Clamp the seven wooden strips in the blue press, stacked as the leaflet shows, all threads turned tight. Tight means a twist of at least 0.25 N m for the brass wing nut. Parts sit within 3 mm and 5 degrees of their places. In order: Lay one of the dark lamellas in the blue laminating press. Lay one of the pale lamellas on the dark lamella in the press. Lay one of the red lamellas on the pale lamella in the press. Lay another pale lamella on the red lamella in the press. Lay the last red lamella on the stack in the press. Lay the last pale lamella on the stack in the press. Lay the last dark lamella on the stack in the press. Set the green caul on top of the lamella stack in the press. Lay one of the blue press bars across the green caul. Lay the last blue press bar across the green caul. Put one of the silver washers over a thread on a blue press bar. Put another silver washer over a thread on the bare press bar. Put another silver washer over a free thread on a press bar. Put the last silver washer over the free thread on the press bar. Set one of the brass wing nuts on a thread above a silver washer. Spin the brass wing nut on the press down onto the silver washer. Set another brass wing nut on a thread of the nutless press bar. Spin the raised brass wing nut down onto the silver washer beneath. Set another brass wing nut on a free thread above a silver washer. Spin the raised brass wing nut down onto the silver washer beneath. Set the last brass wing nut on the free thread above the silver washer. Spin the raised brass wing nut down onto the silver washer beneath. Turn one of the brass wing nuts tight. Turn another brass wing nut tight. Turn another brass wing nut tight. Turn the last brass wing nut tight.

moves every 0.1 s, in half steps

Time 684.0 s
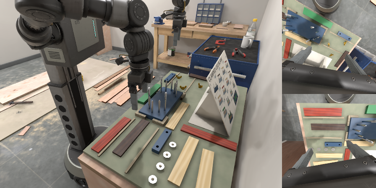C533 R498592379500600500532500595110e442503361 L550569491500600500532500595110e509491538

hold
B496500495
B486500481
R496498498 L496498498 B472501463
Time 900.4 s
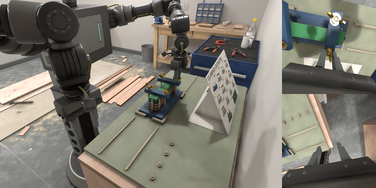C533 R458591338500600500437500422050e402508321 L549612457500600500558500582019e543522513

L498500499
L498500499500524500500
L498500499500568500492
L498500499500606500500e495480496
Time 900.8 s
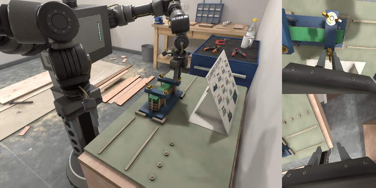C533 R458591338500600500437500422050e402508321 L549612456500600500573500569019e543522513

L498500499500620500500
L498500499500622500500
L498500499500620500500e494478493
L498500499500620500500
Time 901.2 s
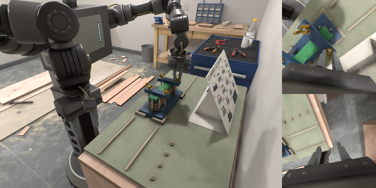C533 R458591338500600500437500422050e402508321 L549612456500600500600500503019e542518512

L498500499500622500500
L498500499500620500500e491478490
L498500499500620500500
L498500499502622501500e496490494
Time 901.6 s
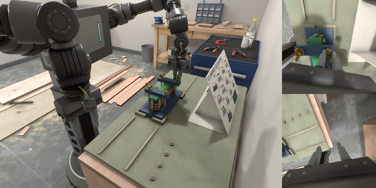C533 R458591338500600500437500422050e402508321 L549613456500600500562500422019e540513510

L498500499502622501500
L498500499500620500500e500498500
L498500499500620500500e501502503
L498500499500620500500
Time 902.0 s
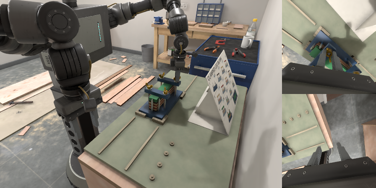C533 R458591338500600500437500422050e402508321 L549613457500600500483500401019e540513510

L498500499500620500500e501504503
L498500499500622500500
L498500499500622500500e500500500
L498500499500620500500e500500500
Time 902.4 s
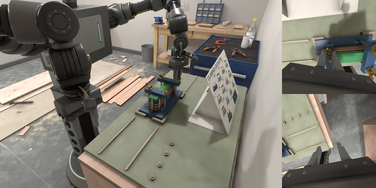C533 R458591338500600500437500422050e402508321 L549613457500600500422500437019e540512510

L498500499500620500500
L498500499500620500500e502504501
L498500499500622500500
L498500499500596500500
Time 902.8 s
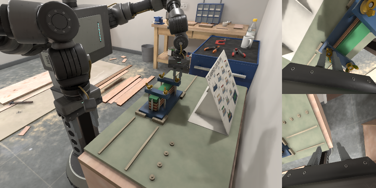C533 R458591338500600500437500422050e402508321 L549613457501600500403501526019e540512510

L498500499500552500500
hold
hold
hold
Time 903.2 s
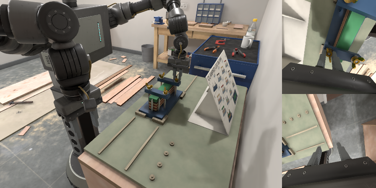C533 R458591338500600500437500422050e402508321 L549613457501600500412501547019e539511509

L498500499500524500500e505514504
L498500499502548501500
L498500499501560503500
L498500499499558502500
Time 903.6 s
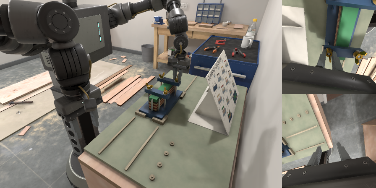C533 R458591338500600500437500422050e402508321 L549613457500600500427500568019e540512509

L498500499500538500500
L498500499500516500500
hold
hold
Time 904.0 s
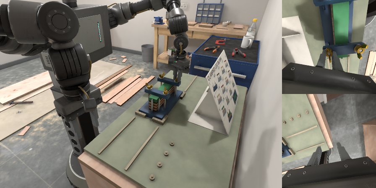C533 R458591338500600500437500422050e402508321 L549613457500600500439500579019e539511509

L498500499500524500500
L498500499500548500500
L498500499500562500500
L498498499500558500500
